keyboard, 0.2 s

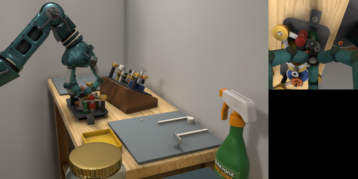R -160 309 856, 0 100 0, -100 0 -10, 18, tips 0 -18 137, 15 9 136, -15 9 137. Base. Camera 379, 0 32 95, 100 -1 0

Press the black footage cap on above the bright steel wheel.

> f3 x15 thumb 0 -1 1 index 1 0 1 middle -1 1 1
